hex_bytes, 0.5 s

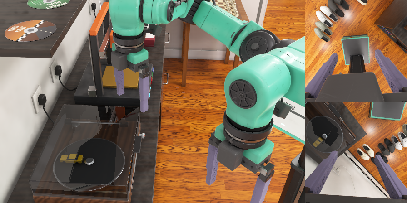R -49 477 651, 0 100 0, 66 0 -75, 80. L 139 478 370, 0 100 0, -66 0 75, 80. Camera 907, 0 60 80, 100 0 0

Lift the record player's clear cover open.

7C6751C1C9F69016D3AD97FC7FF7FC800800800000
